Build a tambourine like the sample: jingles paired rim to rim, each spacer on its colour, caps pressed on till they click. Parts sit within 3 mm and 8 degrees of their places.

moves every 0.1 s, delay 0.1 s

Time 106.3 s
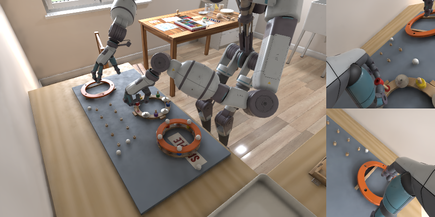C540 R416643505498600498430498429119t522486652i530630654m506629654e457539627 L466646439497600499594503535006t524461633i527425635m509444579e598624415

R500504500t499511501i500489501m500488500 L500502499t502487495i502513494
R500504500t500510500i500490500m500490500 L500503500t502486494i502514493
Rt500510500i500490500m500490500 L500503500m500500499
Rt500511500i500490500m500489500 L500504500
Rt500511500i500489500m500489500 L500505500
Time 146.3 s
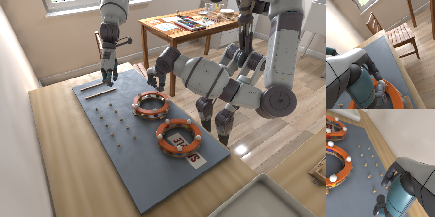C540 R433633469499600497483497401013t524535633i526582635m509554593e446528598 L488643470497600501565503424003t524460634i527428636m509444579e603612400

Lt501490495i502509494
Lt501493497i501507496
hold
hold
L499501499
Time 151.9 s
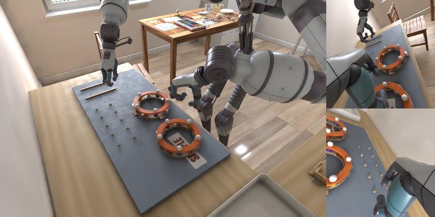C540 R433633469499600497483497401013t524535633i526582635m509554593e446529598 L518619409498600502582503443025t524474633i525411635m509446593e650582379

hold
L500500500
hold
hold
hold
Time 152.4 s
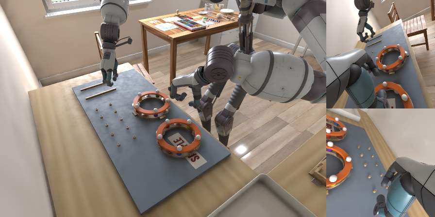C540 R433633469499600497483497401013t524535633i526582635m509554593e446529598 L518619409498600502582503443025t524474633i525411635m509446593e650582379

hold
hold
hold
hold
hold
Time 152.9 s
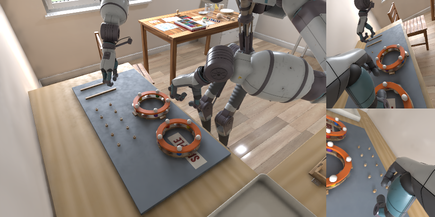C540 R433633469499600497483497401013t524535633i526582635m509554593e446529598 L518619409498600502582503443025t524474633i525411635m509446593e650582379

done
